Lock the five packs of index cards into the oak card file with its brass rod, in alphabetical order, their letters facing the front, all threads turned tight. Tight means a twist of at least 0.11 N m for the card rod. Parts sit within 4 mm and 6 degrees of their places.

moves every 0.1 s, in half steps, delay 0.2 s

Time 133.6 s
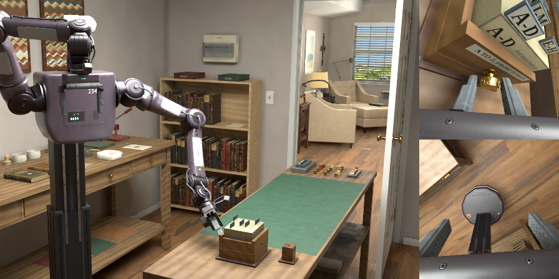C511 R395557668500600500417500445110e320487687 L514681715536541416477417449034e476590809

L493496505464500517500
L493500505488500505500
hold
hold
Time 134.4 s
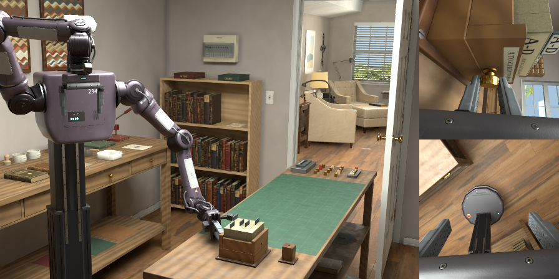C511 R395557668500600500417500445110e320487687 L513681716530513406493402484025e466604804

L500500500562500470500
L502502501574500465500
L501502503582500463500
L501502503588502459500
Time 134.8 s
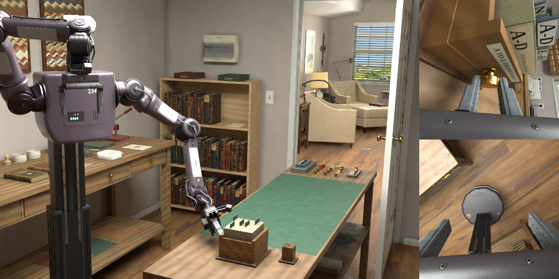C511 R395556668500600500417500445110e320487687 L513682716536541416476417449025e479586810

L500504504592502457500
L500502504593502455500
L502502505596502454500
L502500505596502454500
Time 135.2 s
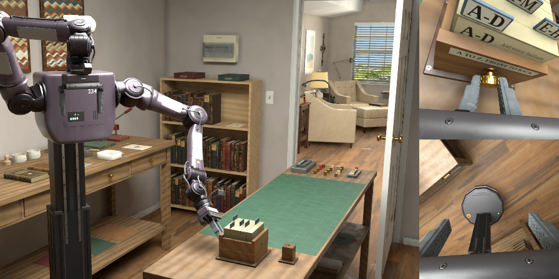C511 R395557667500600500417500445110e320487687 L514682717555572457458480411025e483581804

L502496505593502455500
L503496504592502457500
L503496504586502460500
L501496503579502463500
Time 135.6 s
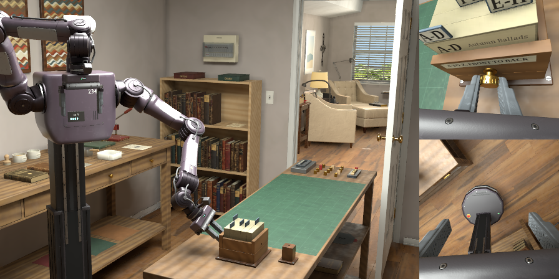C511 R395557667500600500417500445110e320487687 L514682718580560508465557426025e475596781

L501496503573502467500
L499496502564502471510
L500496500539500483509
L500496500515500494500
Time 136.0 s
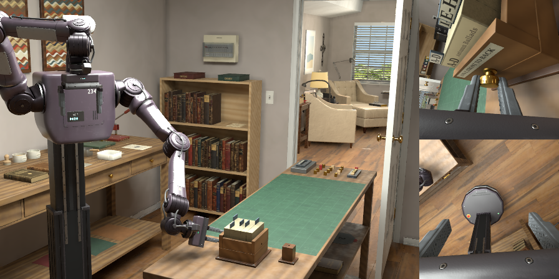C511 R395557667500600500417500445110e320487687 L515681719592522533487595473025e458604757

hold
L498502504496502503500
L495504504478502511500e530490523
L495504504454500523500
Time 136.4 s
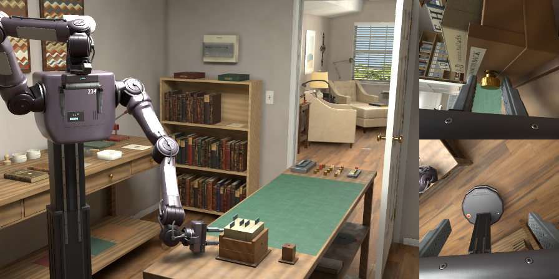C511 R395557667500600500417500445110e320487687 L515681718593512535493599485034e455604755

L499502502435498531500
L499502502426500535500
L498502499417500539500
L496502498411500542500
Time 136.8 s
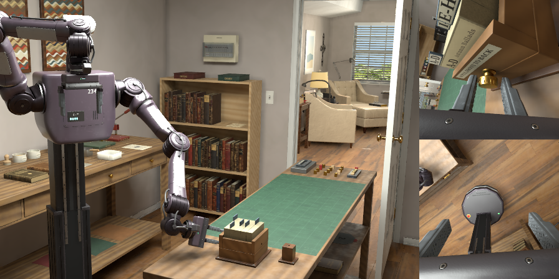C511 R395557667500600500417500445110e320487687 L515682718588541525476583450034e471598773

L496502495407500545500
L494502494404500546500
L492502493402500547500e516442591
L493498492402500547500e501464573
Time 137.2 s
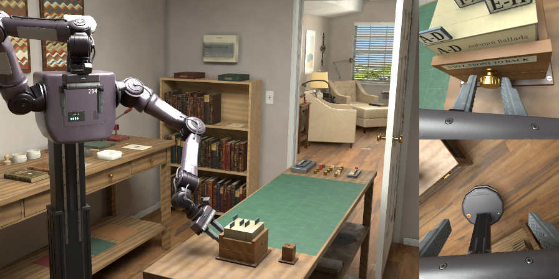C511 R395557668500600500417500445110e320487687 L515682718568571485458522412034e482584798

L495492493403500545500e488496551
L497492496405500541500e481524526
L499494497410502540500
L497494496415502538500
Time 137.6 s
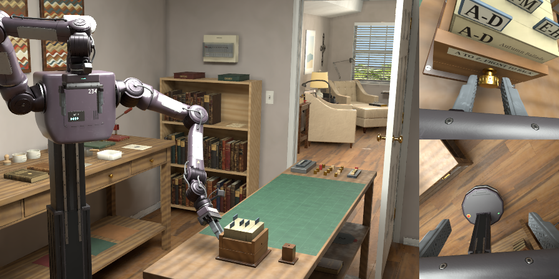C511 R395556668500600500417500445110e320487687 L514682716544561434466444425034e481581810

L495492497425502532500
L494492499436502529467
L493496505461500517500
L492500507485500506500
